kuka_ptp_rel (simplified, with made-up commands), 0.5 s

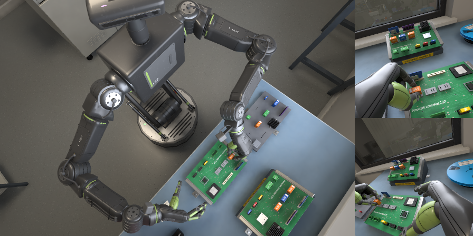R joints 27 69 -19 98 116 -49 21, 498 -282 104, -2 85 -53, 100 3 1, 96, tips 15 -12 123, 21 106 124, 4 106 125, -13 107 122, -28 104 102. L joints 82 20 -83 101 -133 72 -83, 528 -63 66, 4 -42 -91, -100 -8 -1, 0, tips 15 -35 123, 16 -56 125, 6 -45 63, -10 -42 56, -22 -42 51. Torso joints 338. Base. Camera 433 -226 842, -23 17 -96, 74 67 -6

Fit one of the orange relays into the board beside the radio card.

R: PTP_REL {A1 0.10, A2 -0.08, A3 -0.06, A4 -0.10, A5 -0.05, A6 -0.07, A7 0.00}
L: PTP_REL {A1 -0.90, A2 0.13, A3 -0.62, A4 0.14, A5 -1.11, A6 -0.60, A7 0.48}
L: GRIP(0.0)
